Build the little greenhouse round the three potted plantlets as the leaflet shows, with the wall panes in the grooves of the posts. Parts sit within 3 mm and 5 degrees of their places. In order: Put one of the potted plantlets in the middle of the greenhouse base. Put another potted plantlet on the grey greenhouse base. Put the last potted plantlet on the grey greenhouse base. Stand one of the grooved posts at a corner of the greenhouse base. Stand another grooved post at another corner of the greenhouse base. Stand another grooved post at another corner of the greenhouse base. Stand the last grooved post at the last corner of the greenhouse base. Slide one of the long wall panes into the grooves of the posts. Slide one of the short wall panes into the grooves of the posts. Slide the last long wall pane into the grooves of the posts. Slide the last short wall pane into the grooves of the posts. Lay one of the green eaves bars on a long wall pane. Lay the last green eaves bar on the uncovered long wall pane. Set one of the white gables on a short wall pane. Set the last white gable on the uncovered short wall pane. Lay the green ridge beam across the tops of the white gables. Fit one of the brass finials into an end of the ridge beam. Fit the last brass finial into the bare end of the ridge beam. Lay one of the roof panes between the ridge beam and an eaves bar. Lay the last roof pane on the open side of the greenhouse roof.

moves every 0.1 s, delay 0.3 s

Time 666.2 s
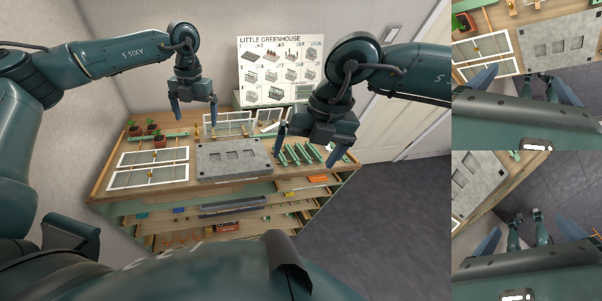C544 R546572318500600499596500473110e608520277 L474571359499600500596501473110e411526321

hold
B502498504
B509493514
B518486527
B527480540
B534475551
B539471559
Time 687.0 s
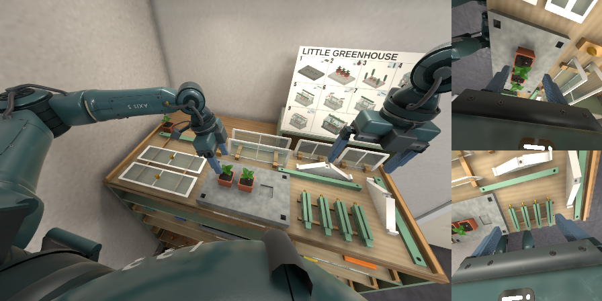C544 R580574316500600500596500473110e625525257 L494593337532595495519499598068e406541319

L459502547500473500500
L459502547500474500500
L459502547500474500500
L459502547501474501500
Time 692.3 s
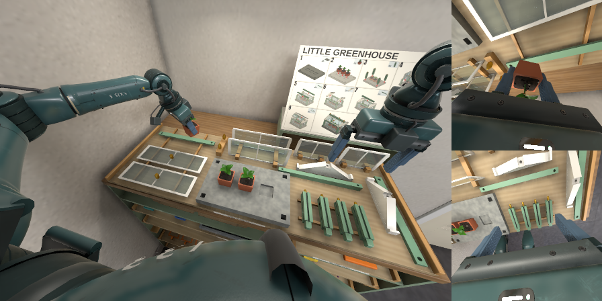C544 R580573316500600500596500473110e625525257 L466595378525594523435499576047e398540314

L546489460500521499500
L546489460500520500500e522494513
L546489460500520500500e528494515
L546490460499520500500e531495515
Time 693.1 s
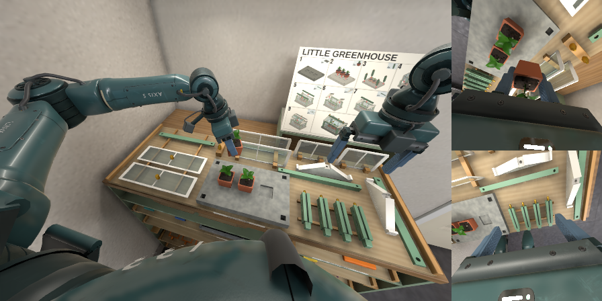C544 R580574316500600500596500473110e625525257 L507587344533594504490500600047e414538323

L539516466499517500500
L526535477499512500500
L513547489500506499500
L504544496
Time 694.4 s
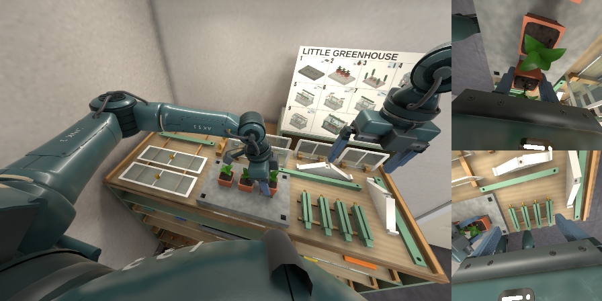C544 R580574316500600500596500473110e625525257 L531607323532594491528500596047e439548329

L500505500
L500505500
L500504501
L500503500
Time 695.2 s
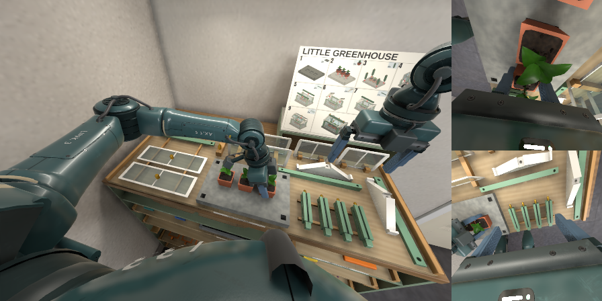C544 R580574316500600500596500473110e625525257 L531611323531595491528500596047e440550329

L500500500500500500517
hold
hold
hold
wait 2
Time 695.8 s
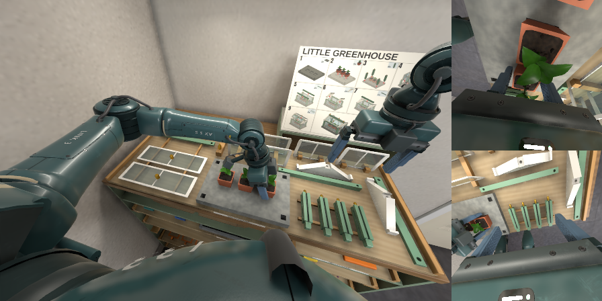C544 R580574316500600500596500473110e625525257 L531611323531595491528500596061e440550329

R494510500494500502460 L500487500
R487522499487500504460 L500473500
R479536499479499506460 L498462502500501501500
R474544499474499507460 L493458503500503501500e495476501
R471547499472500508460 L481467511501510502500e486478500
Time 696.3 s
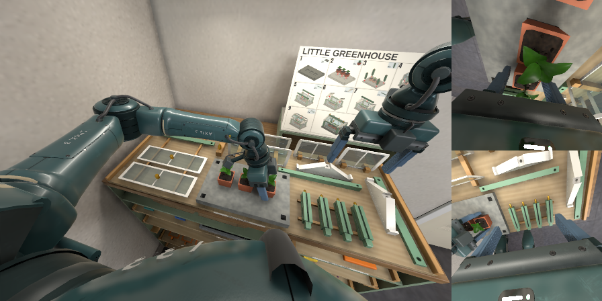C544 R579575316499600497596501473110e624526258 L531609323531595491528500596064e439549329

R472544498473500507460 L467481519502517504500e479487498
R477536499478500506463 L456492525502523505500
R484523500485500504500 L449496529503527505500
R492513499493500502500 L446499530503529505500
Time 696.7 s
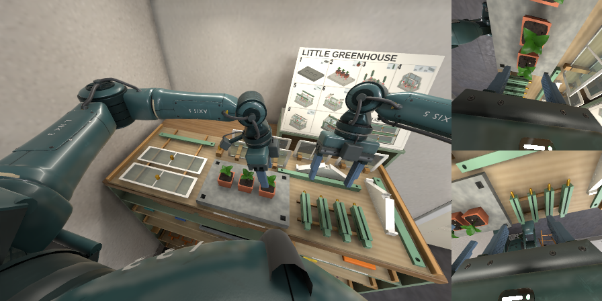C544 R568593315489592462596501473074e614535274 L527594326529595490534499594064e436540330

L446498532504530505500
L447498532505529504500
L447499532505529504500
R500500500500500500500 L447499533506529504500
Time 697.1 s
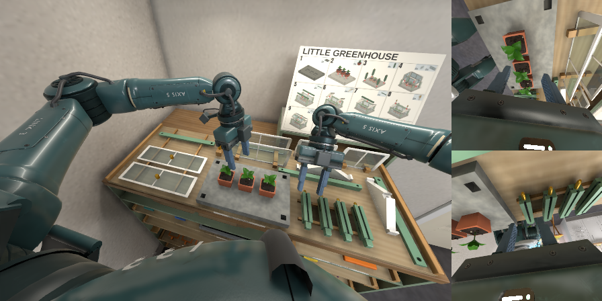C544 R561604315484579440596500474038e605544283 L506591337517597485567500575064e424539327

R500500500 L447499533506529503500e478495490
L447499533506529502500e478495489
L447498533507529502500e478497488
L448498533507529501500e481498489
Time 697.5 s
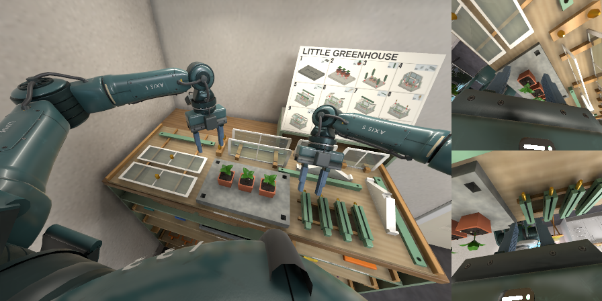C544 R561604315483579441596500473037e605544283 L483590351505599487592500540064e414538323

L451498532506528500500
L461498525505522500500
L473498517504516500500
L487499509502509500500
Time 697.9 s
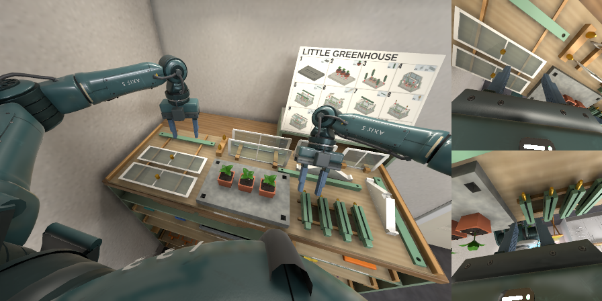C544 R561604315483579441596500474037e605544283 L460589364499600495600501498064e404536318

L496500503
hold
hold
R502507498
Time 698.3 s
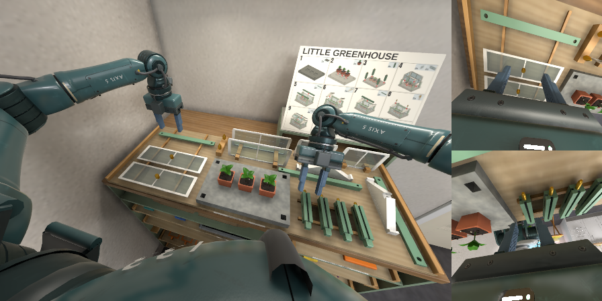C544 R561604315483579441596500474037e605544283 L447588372499600500596501473064e400536315

R503515496499501500500
R503521496
R502522498
R501519499
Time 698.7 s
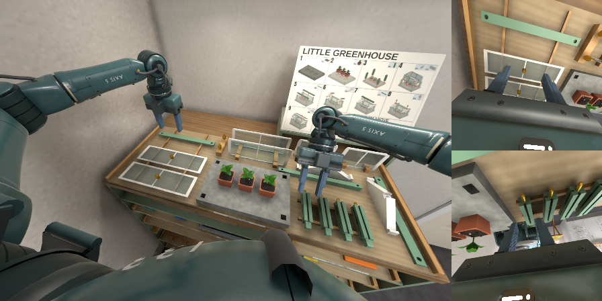C544 R562606314483579441596500473037e605545283 L447588372499600500596501473064e400536315

R500514500
R500508500
hold
hold
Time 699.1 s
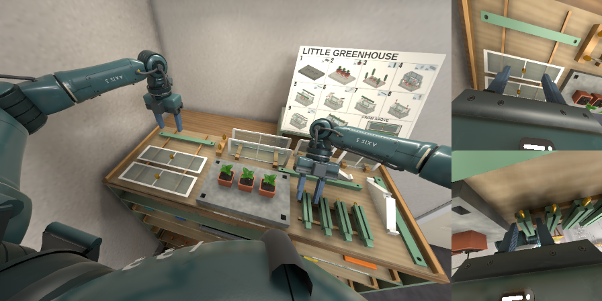C544 R562614313483578440596500473037e604549282 L447588372499600500596501473064e400536315

hold
R500500500500500500463
hold
hold
hold
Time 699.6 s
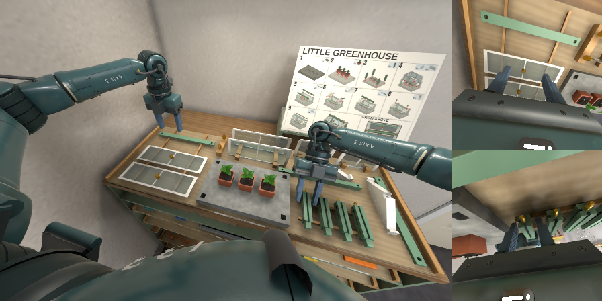C544 R562616313483578440596500473037e604550283 L447588372499600500596501473064e400536315

hold
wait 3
R500489500
R500477500501500500500e505485498
R498467504509500497500
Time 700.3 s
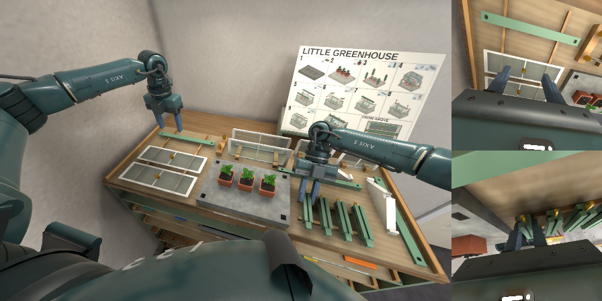C544 R562616313483578440596500473021e604550283 L447588372499600500596501473064e400536315

R496463509517500495500
R494463513523500493500
R494466515527500492500
R493473516529500492500
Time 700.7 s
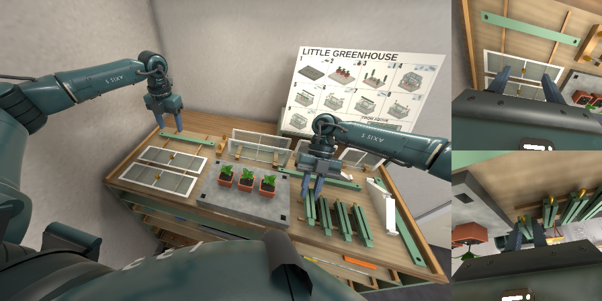C544 R562608314484582445596500473021e606545281 L447589372499600500596501473064e400536315

R493481517529500493500
R493491517529500492500e506484491
R494497517529501492500
R494500517529500492500
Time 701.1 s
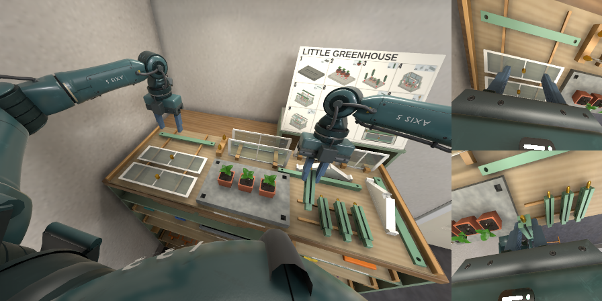C544 R559593320495598480596500473021e612533276 L447589372499600500596501473064e400536315

R494500517529500492500
R493498516529500492500
R492497516529500491500
R493497515528500492500
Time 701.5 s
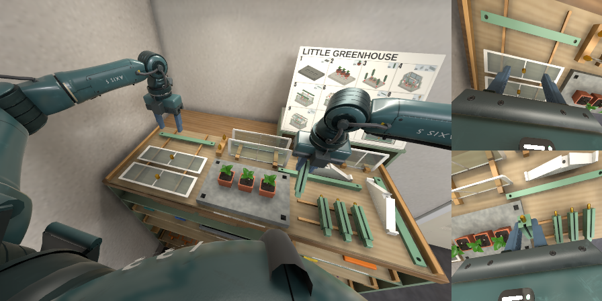C544 R557591328507597523596500472021e614528273 L447589372499600500596501473064e400536315

R494498513526500493500
R496502509519500495500
R497506506512500497500
R498505503
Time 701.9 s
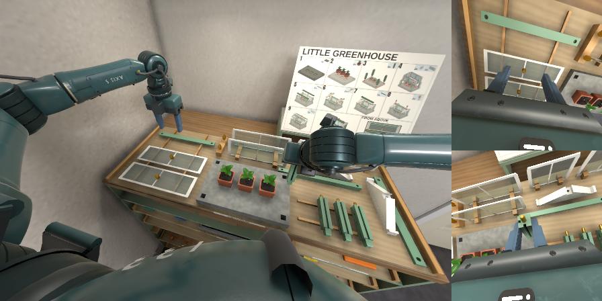C544 R554590334518577561596500472021e612529276 L447589372499600500596501473064e400536315

hold
hold
R500501500501500499500
R500503500
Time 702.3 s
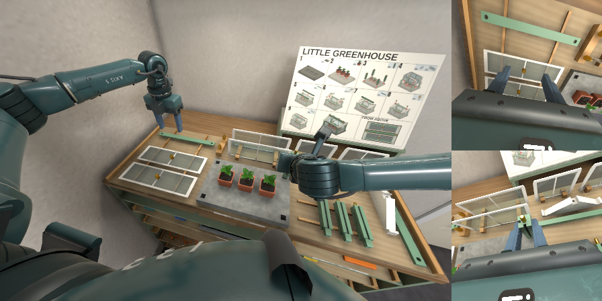C544 R552592337521562575596501472021e609534279 L447589372499600500596501473064e400536315

R500504500501499499500
R500504500
R500505500
R500506500
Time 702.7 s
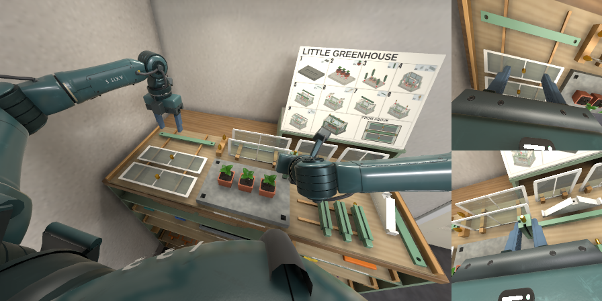C544 R552593337522561576596500472021e609534279 L447589372499600500596501473064e400536315

R500506500
R500507500
R500507500
R500506500
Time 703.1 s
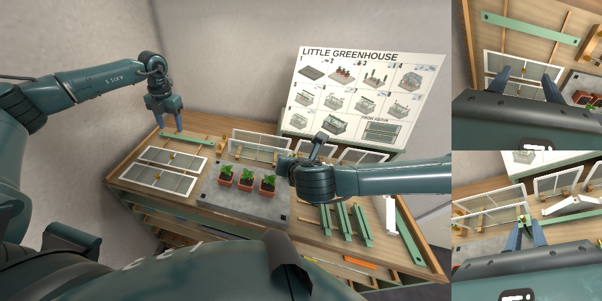C544 R552595337522561576596500473021e609536280 L447589372499600500596501473064e400536315

R500503500
hold
hold
R500501500500500500516
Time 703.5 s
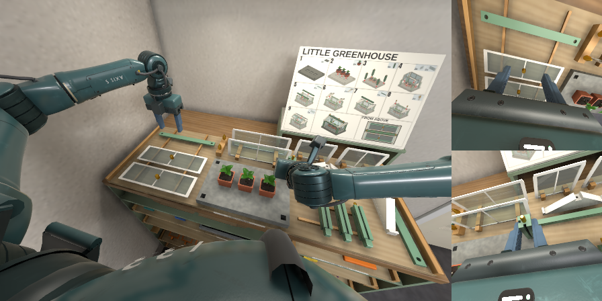C544 R552597337522561576596500473021e608537280 L447589372499600500596501473064e400536315

hold
hold
hold
hold
hold
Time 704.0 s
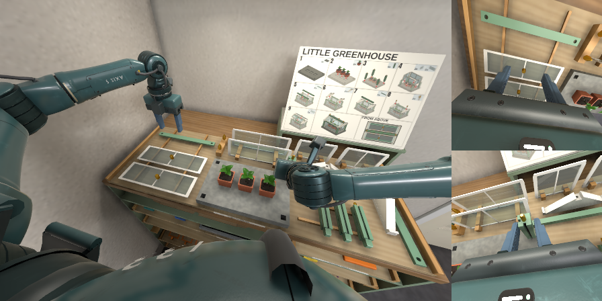C544 R552598337522561576596500473034e608537280 L447589372499600500596501473064e400536315

R500489500
R501476500499500500500
R501467499498500500500
R502466498496500501500
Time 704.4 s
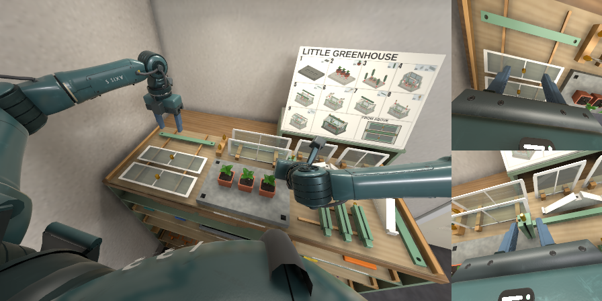C544 R552597337522561576596500473037e608537280 L447589372499600500596501473064e400536315

R506478494488501503500
R510492489480501506500
R513499486474500508500
R514501484471500508500
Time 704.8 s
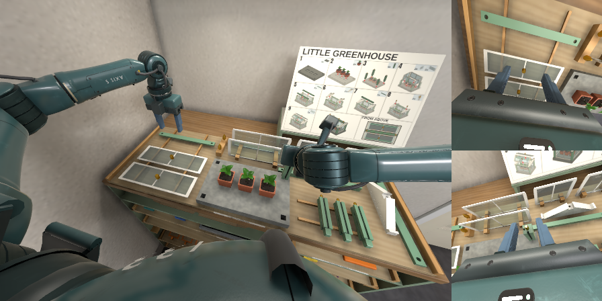C544 R553584336521565573596499473037e610530278 L447589372499600500596501473064e400536315

R513502482470500508500
R513504481470500509500
R513508481470500509500
R513512481470500509500
